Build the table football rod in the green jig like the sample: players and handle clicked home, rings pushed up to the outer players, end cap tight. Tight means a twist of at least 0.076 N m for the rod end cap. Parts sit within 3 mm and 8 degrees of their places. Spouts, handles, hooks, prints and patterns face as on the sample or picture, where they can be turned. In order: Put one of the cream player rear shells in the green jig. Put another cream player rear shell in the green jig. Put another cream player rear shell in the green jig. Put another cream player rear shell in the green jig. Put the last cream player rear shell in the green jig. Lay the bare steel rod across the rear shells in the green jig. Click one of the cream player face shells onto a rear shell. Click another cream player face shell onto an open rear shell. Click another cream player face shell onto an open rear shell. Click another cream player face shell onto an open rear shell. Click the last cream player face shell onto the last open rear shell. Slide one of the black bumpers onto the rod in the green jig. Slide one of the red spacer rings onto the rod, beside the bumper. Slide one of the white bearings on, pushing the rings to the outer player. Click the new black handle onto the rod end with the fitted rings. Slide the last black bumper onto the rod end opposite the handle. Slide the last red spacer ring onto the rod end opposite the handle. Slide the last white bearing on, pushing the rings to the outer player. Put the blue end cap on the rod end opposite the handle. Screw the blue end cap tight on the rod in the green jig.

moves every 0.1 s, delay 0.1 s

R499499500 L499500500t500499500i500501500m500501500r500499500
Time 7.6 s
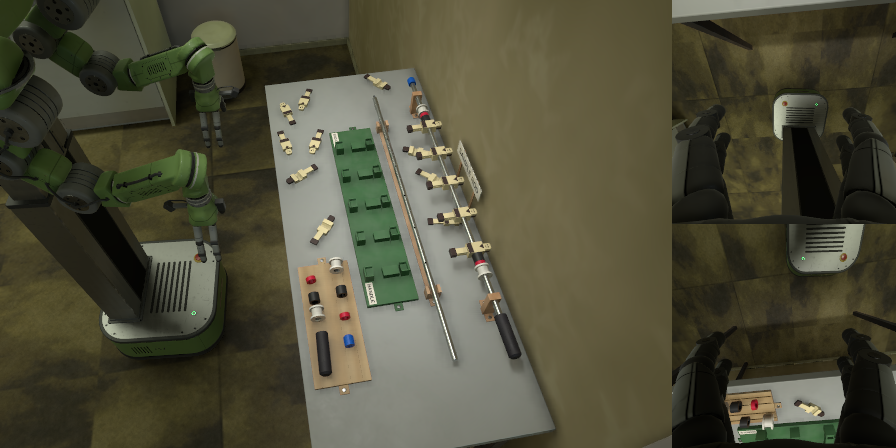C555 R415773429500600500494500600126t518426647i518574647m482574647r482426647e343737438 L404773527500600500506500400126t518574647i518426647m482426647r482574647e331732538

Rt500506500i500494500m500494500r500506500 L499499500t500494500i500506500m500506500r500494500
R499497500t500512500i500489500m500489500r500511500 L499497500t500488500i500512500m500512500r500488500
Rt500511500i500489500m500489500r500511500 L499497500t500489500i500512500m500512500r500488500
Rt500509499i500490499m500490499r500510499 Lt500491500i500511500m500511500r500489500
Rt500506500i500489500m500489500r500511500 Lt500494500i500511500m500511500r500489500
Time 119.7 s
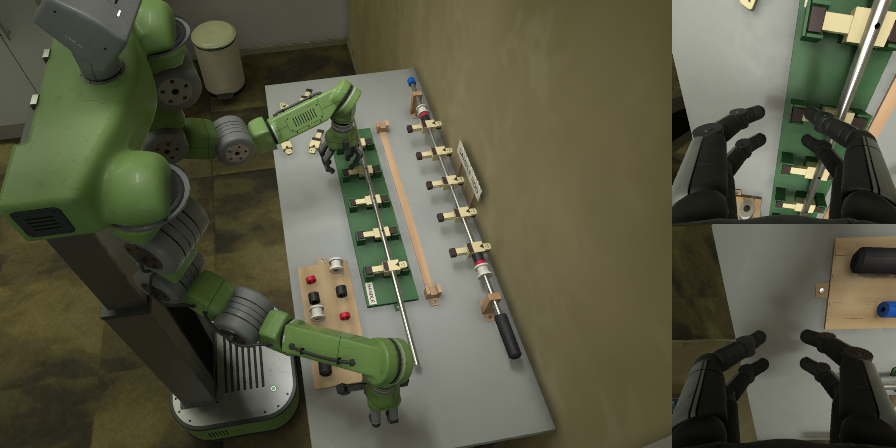C555 R517782324500600499484501599038t519473646i518526646m482527646r482473646e448736354 L496786502496600498596504527043t519529647i518471646m482471646r482530646e429731471

L458510547501498499500
L454509543502498499500
L452509539502498499500
L449509536501497499500
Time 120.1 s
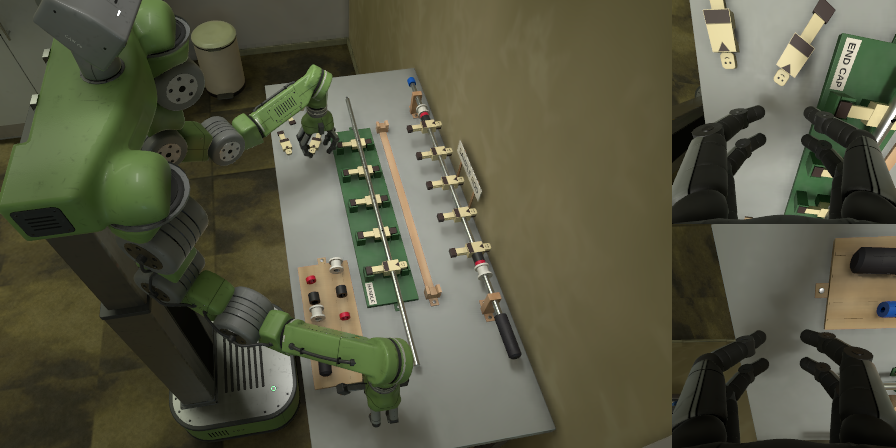C555 R517782324499600499484501599038t519473646i518526646m482527646r482473646e448736354 L478791521498600499595502530043t519529647i518471646m482471646r482530646e422733472

L449509534501497499500
L453508529501498499500
L461506524
L475504515501499500500
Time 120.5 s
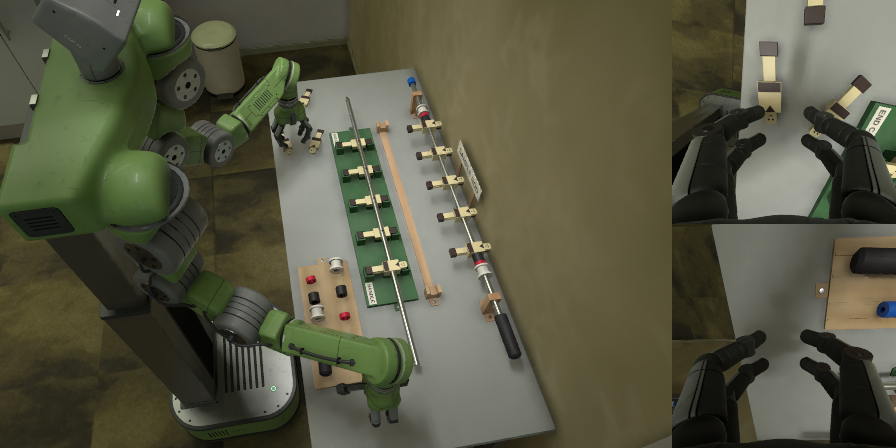C555 R517782324500600499484501599038t519473646i518526646m482527646r482473646e448736354 L458794535501600499594499533043t519529647i518471646m482471646r482530646e415734471

L488502507
hold
hold
hold
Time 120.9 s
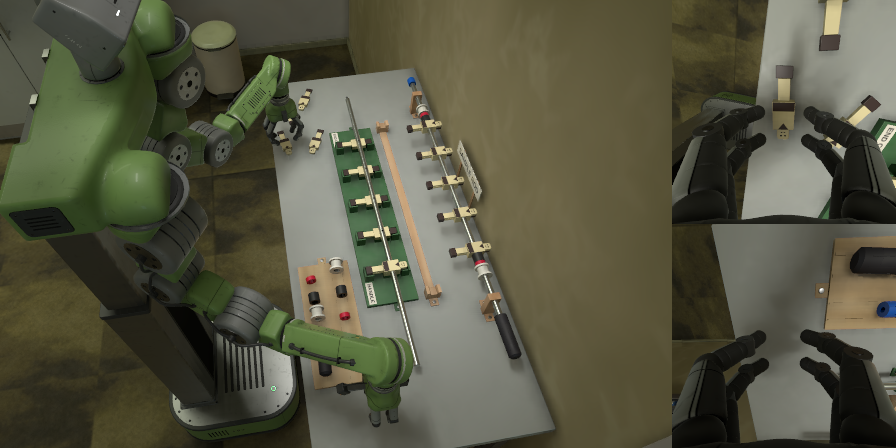C555 R517782324499600499484501599038t519473646i518526646m482527646r482473646e448736354 L454795538501600500594499534043t519529647i518471646m482471646r482530646e414735472

hold
hold
L499500499
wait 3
L499508499
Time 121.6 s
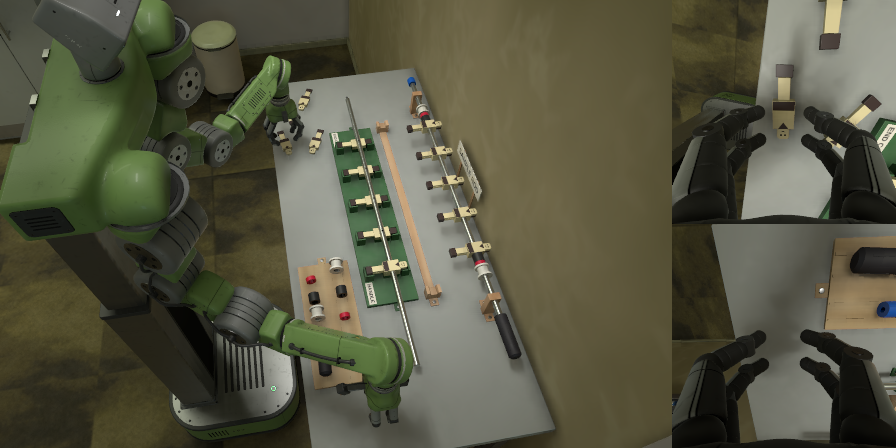C555 R517782324499600499484501599038t519473646i518526646m482527646r482473646e448736354 L454795537500600500594500534043t519529647i518471646m482471646r482530646e414735471

L498515499
L498516499
L499513500
L500510500500500500500
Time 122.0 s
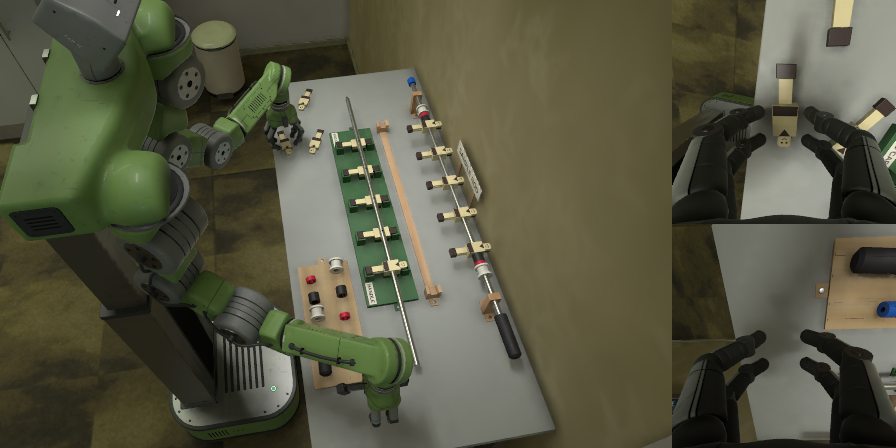C555 R517782324499600499484501599038t519473646i518526646m482527646r482473646e448736354 L453801537500600500594500534043t519529647i518471646m482471646r482530646e414736471

L499507500
L499504500
hold
hold
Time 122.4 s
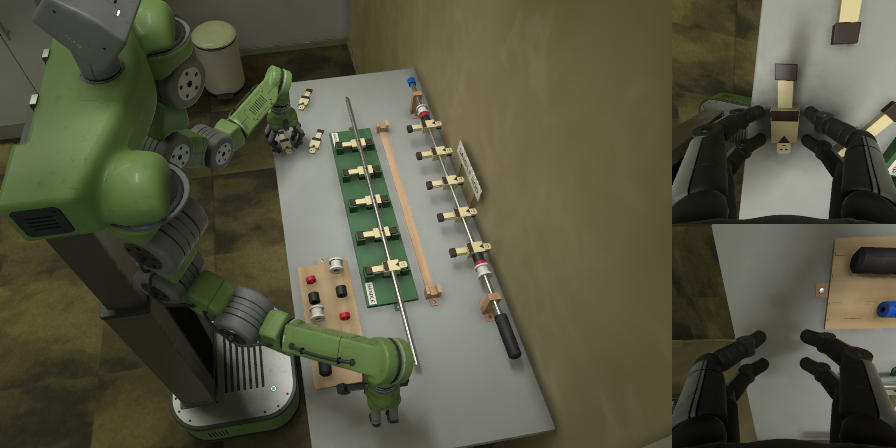C555 R517782324499600499484501599038t519473646i518526646m482527646r482473646e448736354 L453804537500600500594500534043t519529647i518470646m482471646r482530646e414737471

Lt500497500i500502500m500502500r500498500
Lt500492500i500508500m500508500r500492500
Lt500495500i500505500m500505500r500495500
Lt500489497i500516496m500515496r500485496
Lt500476490i500534485m500533485r500467485
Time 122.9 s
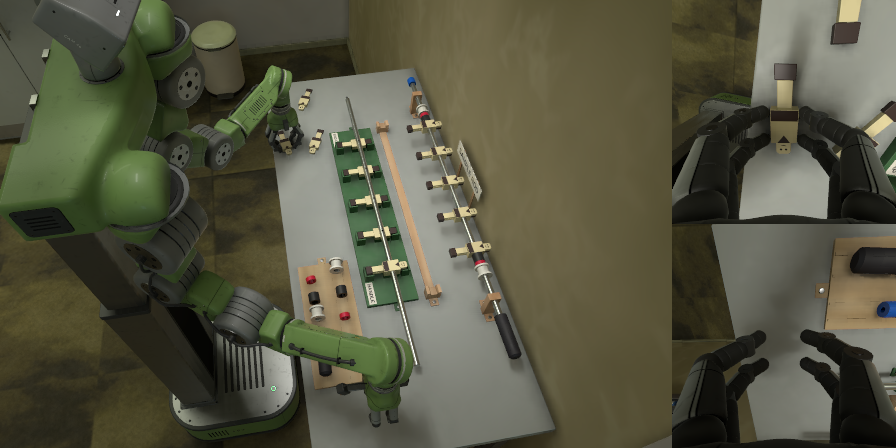C555 R517782324499600499484501599038t519473646i518526646m482527646r482473646e448736354 L453804537500600500594500534032t519523647i518476646m482476646r482524646e414737471

Lt500466482i500546473m500546473r500454473
Li500544473m500544473r500456473
hold
Lm500543474r500457474
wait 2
L499483499
